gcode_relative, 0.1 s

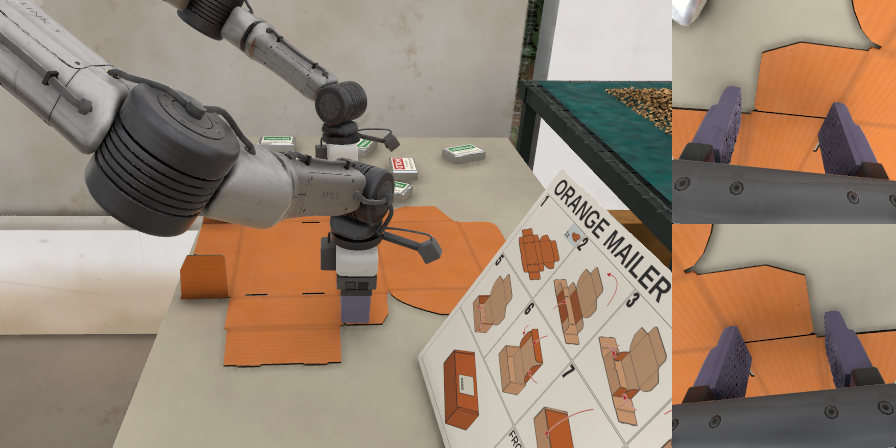R 520 -164 33, 0 8 -100, -13 -99 -8, 62. L 550 192 34, -1 -10 -100, -4 -99 10, 65. Base. Camera 390 -912 539, 12 88 -46, 99 -13 1

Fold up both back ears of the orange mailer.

T1 G91 G1 X0.9 Y0.9 Z0.3 A0.0 B0.0 C0.0 S62.0
T2 G91 G1 X1.0 Y-0.5 Z-0.3
